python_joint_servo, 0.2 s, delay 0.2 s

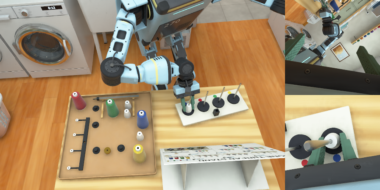R joints 109 44 -95 122 -132 84 93, 517 -192 44, 49 -10 -87, -20 -98 -1, 31. L joints 116 28 -57 41 135 -104 52, 616 184 318, -27 -89 -38, 50 -46 73, 110. Torso joints 379. Base. Camera 954 -587 1008, -52 20 -83, 44 89 -6
right.servo_j([1.908, 0.777, -1.656, 2.121, -2.305, 1.468, 1.622])
right.gripper.move(0.031)
left.servo_j([2.033, 0.485, -1.000, 0.719, 2.355, -1.821, 0.905])
left.gripper.move(0.110)
torso.move(0.379)
base.move(0.000, 0.000, 0.000)

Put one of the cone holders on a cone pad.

right.servo_j([1.906, 0.776, -1.657, 2.121, -2.309, 1.467, 1.623])
right.gripper.move(0.046)
left.servo_j([2.031, 0.485, -1.001, 0.718, 2.355, -1.821, 0.904])
